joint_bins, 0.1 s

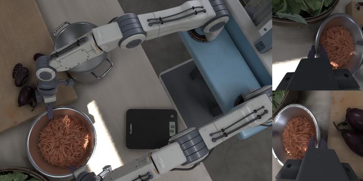R joints 4 69 39 29 53 -14, 979 -144 85, 38 36 -85, 1 -92 -38, 17. L joints 0 69 39 27 51 -9, 979 98 85, 38 -35 -85, -1 -93 38, 17. Torso joints 723. Camera 749 120 1044, -12 -20 -97, -90 44 2

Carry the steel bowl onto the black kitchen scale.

128 125 130 128 129 128 1 128 125 130 128 129 128 0 128
